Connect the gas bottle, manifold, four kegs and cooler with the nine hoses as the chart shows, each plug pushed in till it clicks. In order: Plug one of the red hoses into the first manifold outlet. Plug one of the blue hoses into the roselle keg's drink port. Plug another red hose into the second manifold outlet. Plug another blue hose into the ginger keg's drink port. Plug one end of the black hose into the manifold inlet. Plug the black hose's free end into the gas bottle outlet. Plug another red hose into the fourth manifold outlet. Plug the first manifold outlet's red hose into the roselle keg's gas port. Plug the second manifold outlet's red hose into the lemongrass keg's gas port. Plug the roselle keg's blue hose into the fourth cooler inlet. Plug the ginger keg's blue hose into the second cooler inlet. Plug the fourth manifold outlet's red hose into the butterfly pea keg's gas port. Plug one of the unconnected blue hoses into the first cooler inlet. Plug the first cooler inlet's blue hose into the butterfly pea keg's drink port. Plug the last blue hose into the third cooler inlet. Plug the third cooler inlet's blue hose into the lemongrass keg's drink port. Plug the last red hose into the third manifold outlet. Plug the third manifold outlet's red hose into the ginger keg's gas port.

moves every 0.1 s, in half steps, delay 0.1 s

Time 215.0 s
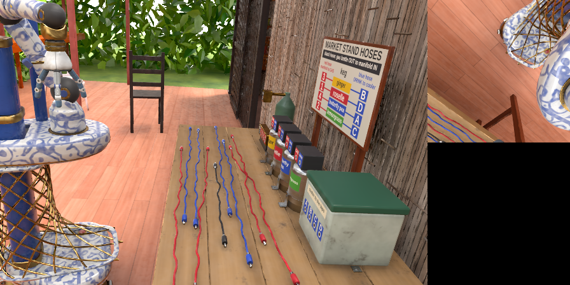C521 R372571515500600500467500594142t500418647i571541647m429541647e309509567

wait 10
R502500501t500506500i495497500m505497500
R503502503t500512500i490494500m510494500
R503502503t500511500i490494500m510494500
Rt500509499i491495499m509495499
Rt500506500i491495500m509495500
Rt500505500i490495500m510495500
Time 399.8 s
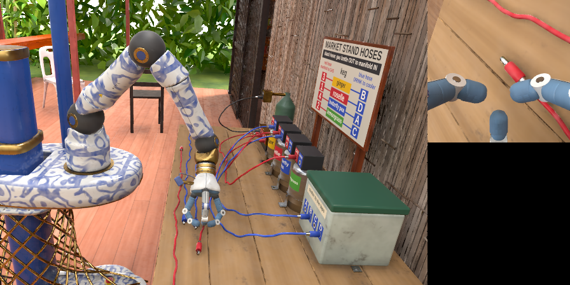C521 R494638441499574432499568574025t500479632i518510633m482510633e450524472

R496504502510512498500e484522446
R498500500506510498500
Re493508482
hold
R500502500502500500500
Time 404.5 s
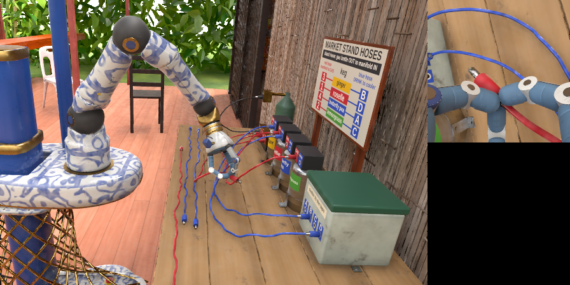C521 R516617482541579454447562558003t500492628i510503633m490503633e440515474

R557458606502438498500e500498508
R559458604502440498500t500503500e506502502
R559456604502442498500e516510500
R559458604500446498500e524518497
R559460598500450498500
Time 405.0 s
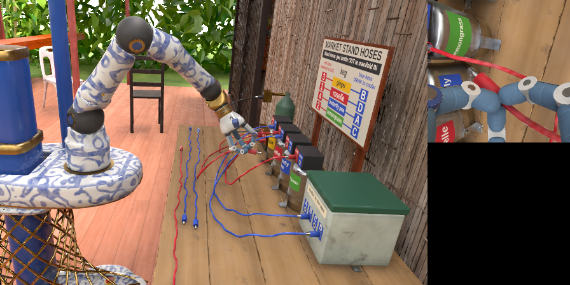C521 R532606511559579482424561522003t500493628i510503633m490503633e442515476

R561470588502458500500
R562482576502464500500
R560502554502476498500
R553516532502488498500
R542522513502496498500
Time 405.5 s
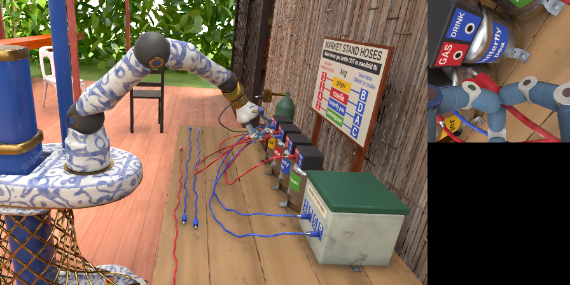C521 R548601532561579501421561498003t500493628i510503633m490503633e453524478

R530522501
R516514498500500498500
hold
hold
hold
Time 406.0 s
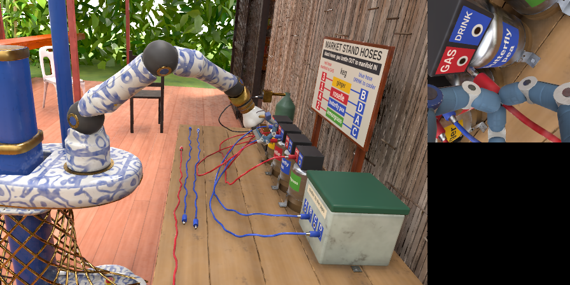C521 R553605533562579502421562497003t500493628i510503633m490503633e459529479

R512504502
R522510505
R524512507
R518508505
R514506504
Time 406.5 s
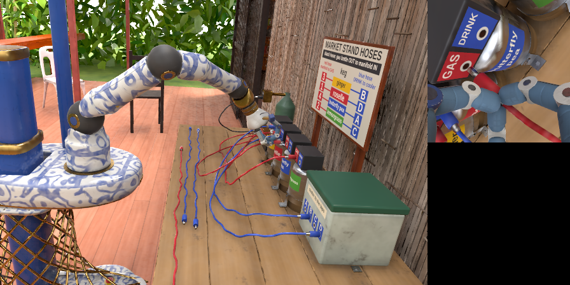C521 R558607534561579502421561497003t500493628i510503633m490503633e462533481

R510506504
R508506506
R506504504
R506504504
R506504502
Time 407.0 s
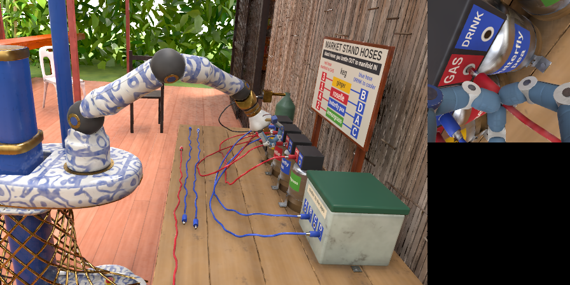C521 R560608535562579502421562497003t500493628i510503633m490503633e464534482

R506500500
R504496500
R502496500
hold
Ri486495490m514494490
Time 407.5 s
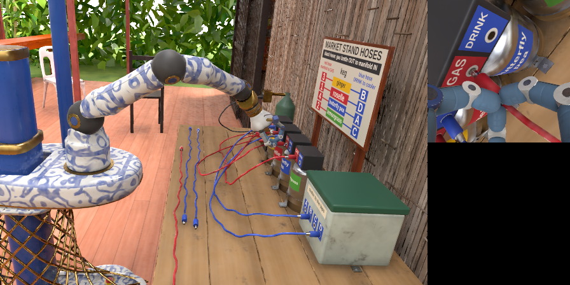C521 R561608536562579502421562497003t500493628i510503634m490503634e464535483

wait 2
R506498500
R510498500
R516500500
R520500499
R520500499
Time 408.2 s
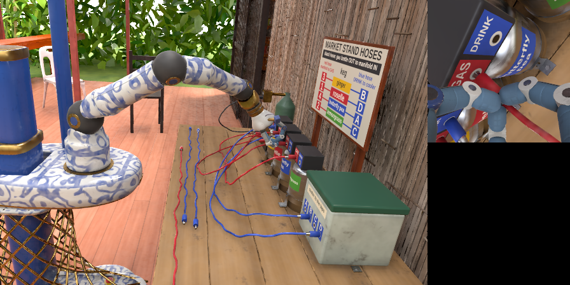C521 R563608536561579502421561497002t500493628i510504634m490504634e465536483

R520498497
R522500497t500502499i486493489
R524502497
R524502497
R518500497
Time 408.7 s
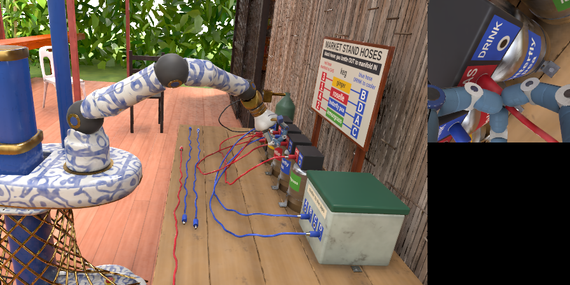C521 R565608536561579502421561497003t500495628i510506633m490506634e467538484

Rt500501500
hold
hold
hold
Rm515490489
R504502500500500500500
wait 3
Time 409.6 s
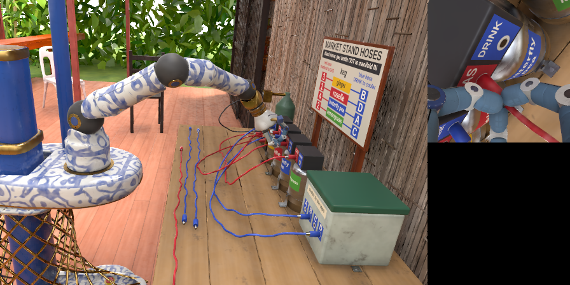C521 R565608536561579502421561497002t500495628i510506634m490506634e466538484

hold
R504500498i487492490m514492490
Rt500495502i494496494m507496494
R500500498t500486505i504503498m496503498
R498500498t500482505i510507499m490507499
R494500498t500483504i511508499m488508499
R494500500i509505501
R494498500t500493501i504502500m496502500
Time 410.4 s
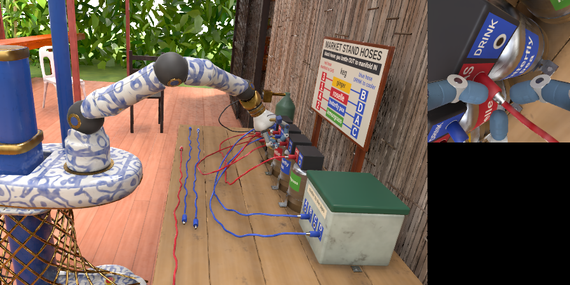C521 R563608536562579502421562497030t500477632i520512632m480512632e466537484

R494498500t500495501
R492494500t500498500
R492488500t500501500
R490474498t500503500i500500501
R484458496t500503500
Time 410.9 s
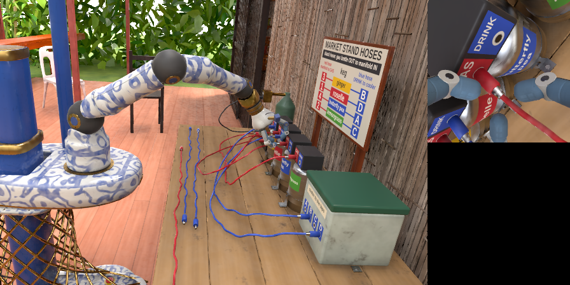C521 R562606536561579502421561497034t500474633i521512632m479512632e464535483

R467452483500506500500
R449458466500514500500
R430478448500526502500
R418502433500538502500t500502500i497498500m502499501
R414524423500550502500t500501499i498498498m502499499e446452500
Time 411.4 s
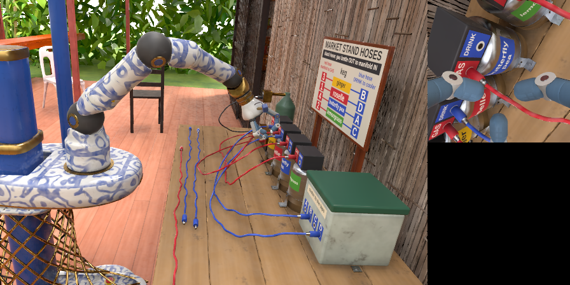C521 R549597527561579494422562508032t500476633i521512633m479512632e454524480

R411538419500558502500t500504498i494496497m505497498
R413548419500560502500t500500499i499500500m501500500
R418554421500562502500t500502499i496498498m504498498
R422556422500564504500t500500501i501501501m500500501
R424558424498564504500t500501500i498499499m502498499
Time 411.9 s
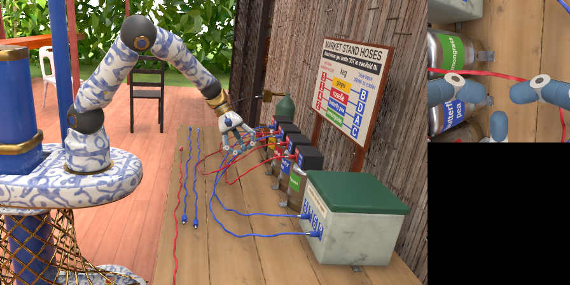C521 R524610503548579462439561550023t500479631i516509631m483510631e443514483

R424558424498562502500t500500502i502501502m499500502e516512498
R424558422500562502500t500500501e518516489
R421558420500562502500m499501501e520518485
R421560420500562502500e519520483
R426560424500556502500e519524479
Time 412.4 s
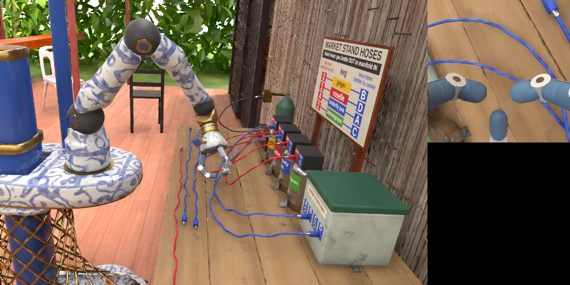C521 R503625483521579443474561575025t500479633i518510633m482510633e447518481

R432558432500548502500e519526475
R446558446500538502500
R463556461498528502500
R477552479
R490544492500504500500
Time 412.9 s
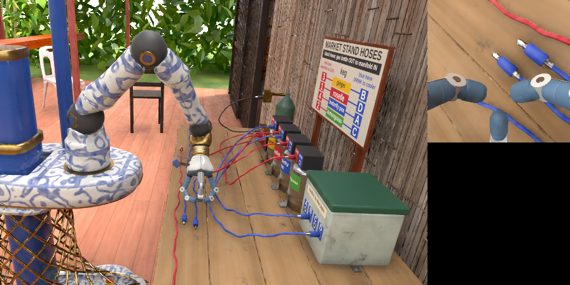C521 R490640470502579438497562579025t500479633i518510633m482510632e453525475

R496526498
hold
hold
hold
R500502494500514500500t500498500i502501500m498501500
R500506486500526500500
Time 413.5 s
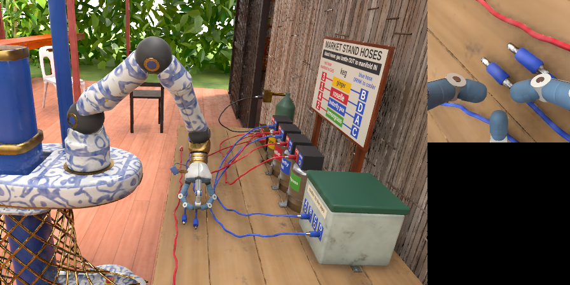C521 R490643470502579439498562579025t500479633i518510633m482510632e455528475

R502508484500532500500
R502510486500532502500e516526486
R502512490500532502500
R502514492500532500500
R502516494500530500500
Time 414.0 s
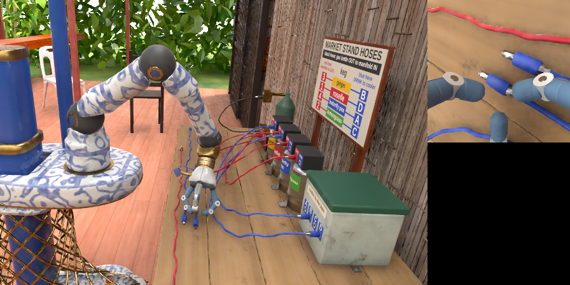C521 R489646466484579441520562576029t500477633i520511633m480511633e459534472

R502518496500526500500
R500518498500514500500
R500516500500502500500
R502510500500484500500
R504504500500470498500
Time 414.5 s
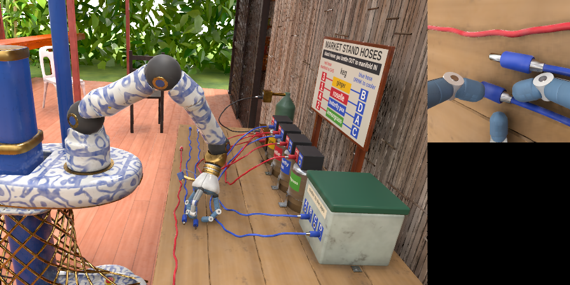C521 R489650466475579443531562572029t500477633i520511633m480511633e462538472

R504500500500464498500i500501500e490486500
R504500500500460500500
R502502498500460500500
R500502496500464500500
R500502498500478500500
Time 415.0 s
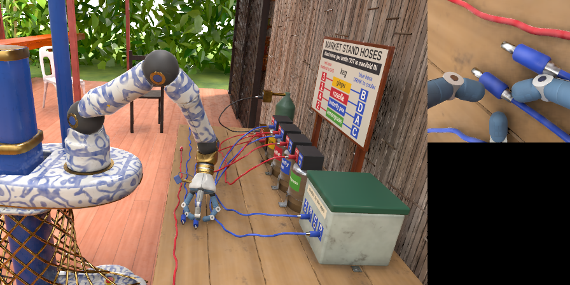C521 R491650466494579439507561579029t500477633i519511632m480511632e460534472

R500502498i501502501
Rm500501500
hold
Rt500503500i499500501m502500500
Rt500505500i497498501m504498500
Rt500505500
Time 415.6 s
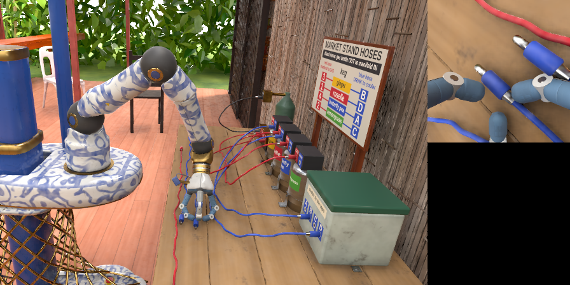C521 R491650465500579439499561579027t500478633i519511632m481511632e459533472

Rt500504500i496498500m504498500
R500502498t500504500i495498500m504498500
Rt500504500i495498500m504498500
Rt500504500i495498500m504498500
Rt500499500i500501500m504498500
